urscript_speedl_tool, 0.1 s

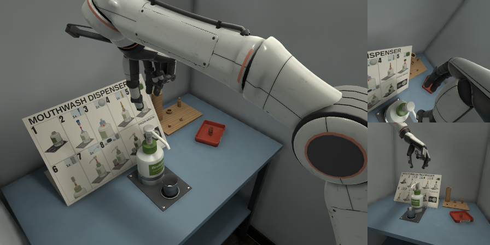R -92 393 616, 2 100 -2, 34 1 94, 60, tips 21 26 177, 33 107 178, 9 107 178, -14 57 94, -30 55 85. Camera 733, 2 62 79, 100 -3 0

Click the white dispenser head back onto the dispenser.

halt
